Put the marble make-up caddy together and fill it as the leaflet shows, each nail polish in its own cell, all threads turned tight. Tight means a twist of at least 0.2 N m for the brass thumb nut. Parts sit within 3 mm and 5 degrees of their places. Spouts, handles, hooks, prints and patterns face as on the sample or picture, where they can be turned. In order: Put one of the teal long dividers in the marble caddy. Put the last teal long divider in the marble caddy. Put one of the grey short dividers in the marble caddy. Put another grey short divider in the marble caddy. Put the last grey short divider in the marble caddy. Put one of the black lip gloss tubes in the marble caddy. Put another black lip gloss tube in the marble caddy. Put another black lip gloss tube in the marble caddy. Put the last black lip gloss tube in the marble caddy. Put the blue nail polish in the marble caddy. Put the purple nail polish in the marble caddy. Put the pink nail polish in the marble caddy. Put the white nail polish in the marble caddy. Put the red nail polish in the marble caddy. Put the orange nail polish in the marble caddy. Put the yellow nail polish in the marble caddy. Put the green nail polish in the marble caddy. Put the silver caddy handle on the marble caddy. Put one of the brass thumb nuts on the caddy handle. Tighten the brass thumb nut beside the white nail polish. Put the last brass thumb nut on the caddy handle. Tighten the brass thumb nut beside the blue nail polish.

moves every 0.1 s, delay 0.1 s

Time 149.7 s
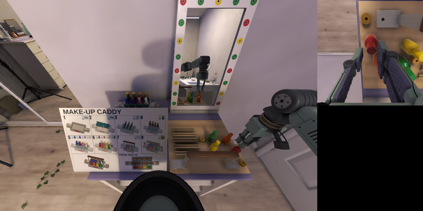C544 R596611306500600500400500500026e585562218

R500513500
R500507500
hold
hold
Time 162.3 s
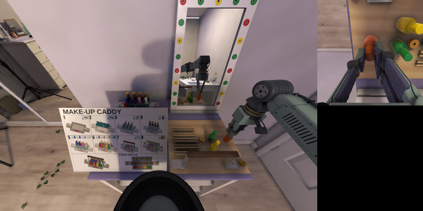C544 R590608320500600501400500499016e588563230

R479454508e496474514
R466465514e497478518
R457478519e498482523
R451492521e499487526
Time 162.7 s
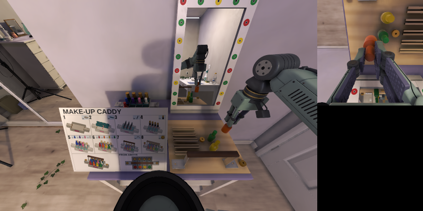C544 R580592325501600500400501500016e587553236

R449499521e499490528
R448503521e498491530
R449504521e497492532
R448504522e495491535
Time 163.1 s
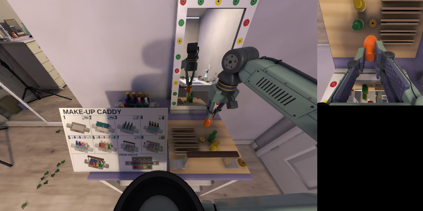C544 R559591333501600500400501499016e586547247

R448504522e493490538
R449503522e491490539
R448504522e488490541
R448504522e489501545
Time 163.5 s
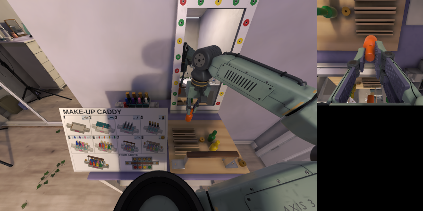C544 R537593342501600500400501500016e583543263

R449503521e488509549
R448503522e484505548
R449503521
R447504521
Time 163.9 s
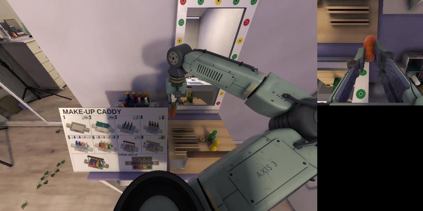C544 R516594351501600500400501500016e577544282

R449504521e475510547
R448504522e472513548
R449503522e468506542
R447503522e463498538
